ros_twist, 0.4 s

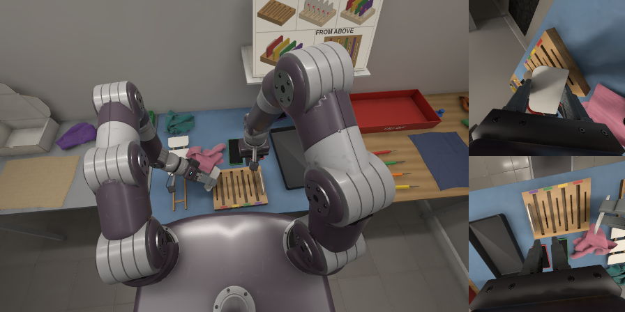R 368 -85 1001, 1 0 -100, -7 100 0, 21. L 342 75 905, -14 -75 -64, 66 41 -62, 59. Base. Head -3 60. Camera 9 -3 1672, 49 -3 -87, -5 -100 0

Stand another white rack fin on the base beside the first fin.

right_twist: {linear: {x: 0.000, y: 0.000, z: 0.000}, angular: {x: 0.00, y: 0.00, z: 0.00}}
right_gripper: {position: 0.021}
left_twist: {linear: {x: -0.008, y: -0.075, z: 0.025}, angular: {x: -0.45, y: 0.42, z: 0.30}}
left_gripper: {position: 0.048}
cmd_vel: {linear: {x: 0.000, y: 0.000}, angular: {z: 0.000}}
head: {pan: 0.00, tilt: 0.00}
